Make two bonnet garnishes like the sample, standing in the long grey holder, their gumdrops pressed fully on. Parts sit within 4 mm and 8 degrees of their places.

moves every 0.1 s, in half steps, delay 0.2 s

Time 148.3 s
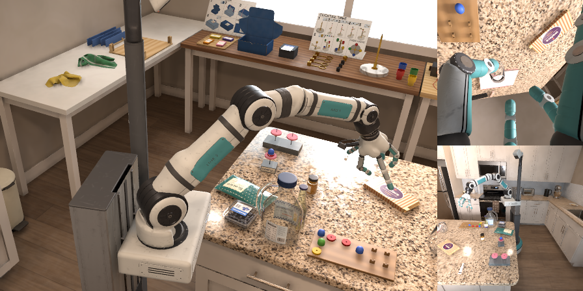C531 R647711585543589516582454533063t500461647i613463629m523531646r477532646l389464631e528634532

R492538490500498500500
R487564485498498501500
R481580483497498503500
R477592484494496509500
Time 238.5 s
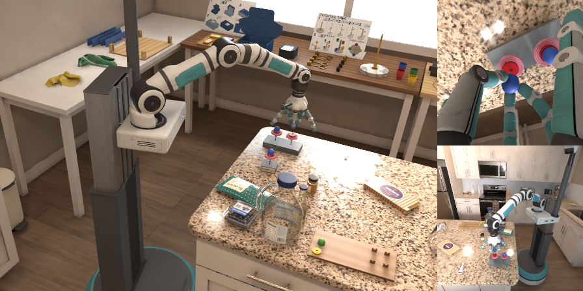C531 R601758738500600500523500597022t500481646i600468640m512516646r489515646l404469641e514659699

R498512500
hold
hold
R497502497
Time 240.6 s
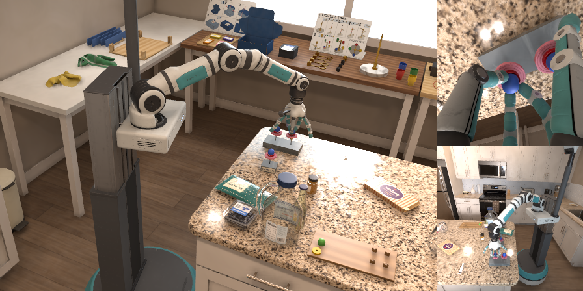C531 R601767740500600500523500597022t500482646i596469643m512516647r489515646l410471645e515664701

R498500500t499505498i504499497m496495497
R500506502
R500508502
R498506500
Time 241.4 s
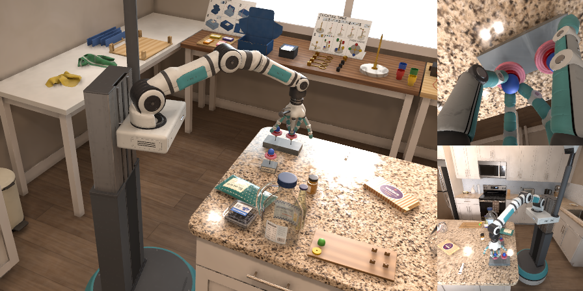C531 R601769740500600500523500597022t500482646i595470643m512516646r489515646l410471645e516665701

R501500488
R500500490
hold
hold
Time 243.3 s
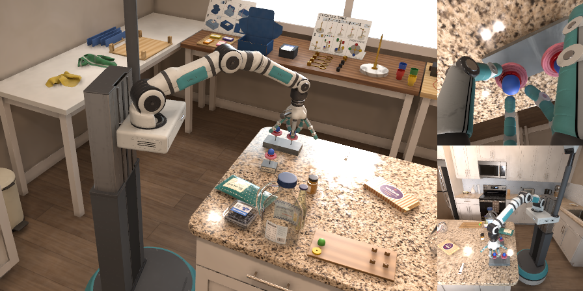C531 R602769738500600500523500597048t500468646i605466637m519526646r481526646l391465633e516665700

R497490497i504499497l495498495
R497474497i504499497
R496458499i504498496l497499498
R498446500
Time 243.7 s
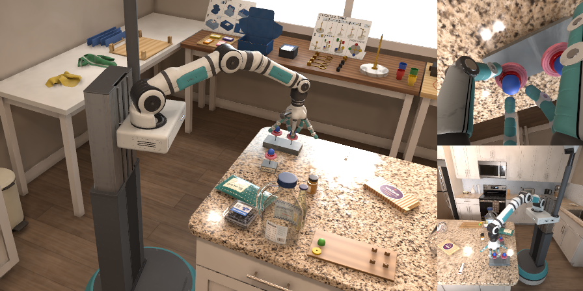C531 R602769738500600500523500597050t500467646i608465634m520526646r480527646l392465633e516665700

R498448498i503499497l496499496
R497456497l497499497
R497472497
hold
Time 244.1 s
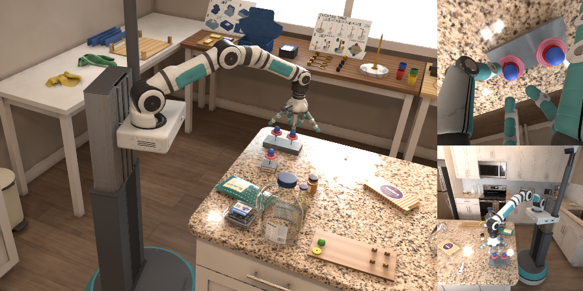C531 R602759738500600500523500597050t500467646i612464630m520526646r480527646l389464631e514660699

R498496500
hold
hold
R497476497501500494500
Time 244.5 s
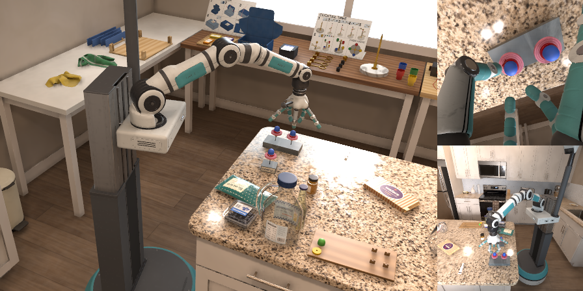C531 R602756738500600500523500597050t500467646i613464629m520526646r480527646l387463629e514658699

R495454497504500489500
R487432495508500481500
R479418492509500477500
R470410487510500473500
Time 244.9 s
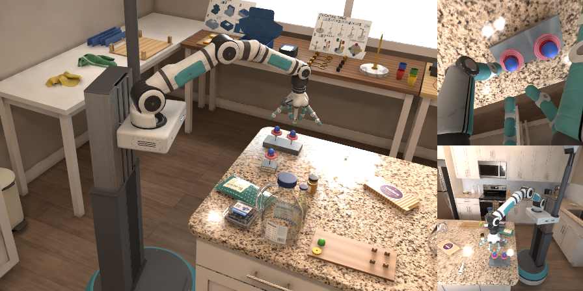C531 R602751738504600501523498597050t500467646i613464629m520526646r480527646l387463629e511653698

R461412483510500471500
R453418480510500473500
R449428479509500475500
R457446483508500481500
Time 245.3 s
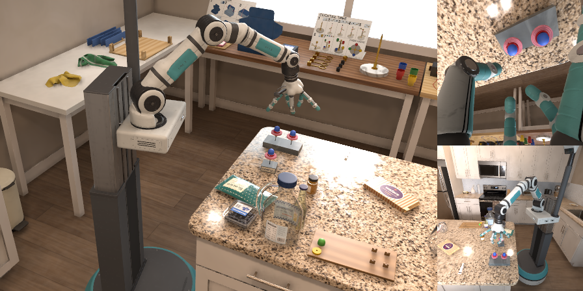C531 R597733736523597509521486597050t500467646i613464629m520526646r480527646l387463629e496632692

R468464487505500487500
R483482492
hold
hold
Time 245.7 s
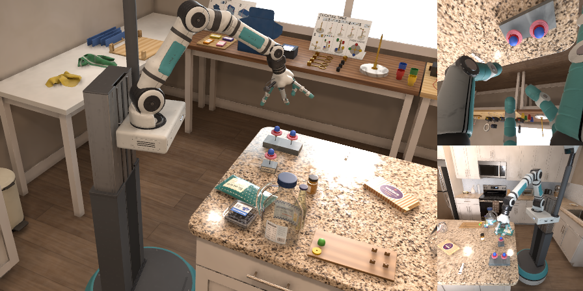C531 R588721733538591514518477596050t500467646i613464629m520526646r480527646l387463629e481619685

hold
hold
hold
hold
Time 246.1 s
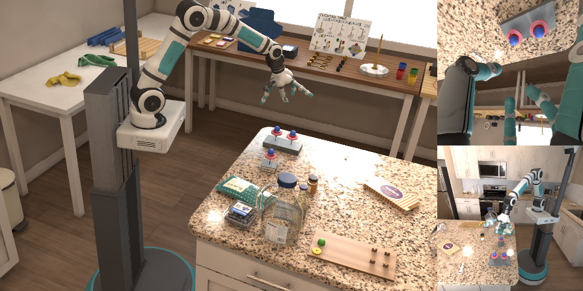C531 R588720733538591514518478596050t500467646i613464629m520526646r480527646l387463629e481619685

hold
hold
hold
hold
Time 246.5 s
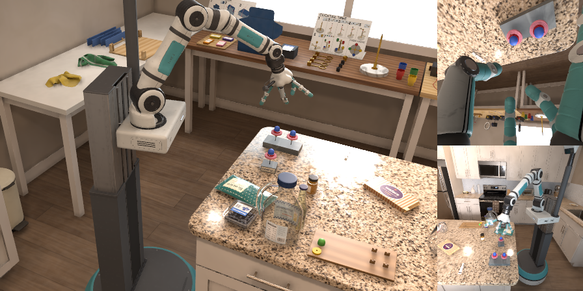C531 R588720733538591514518478596050t500467646i613464629m520526646r480527646l387463629e481619685

hold
hold
hold
hold
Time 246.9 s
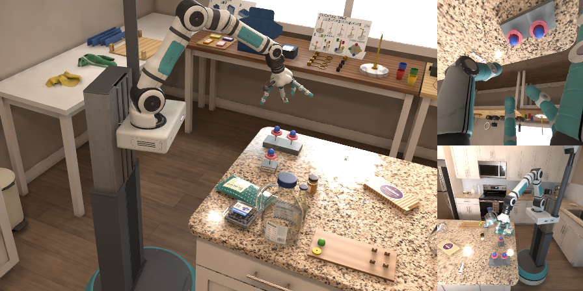C531 R588720733538591514518478596050t500467646i613464629m520526646r480527646l387463629e481619685

done
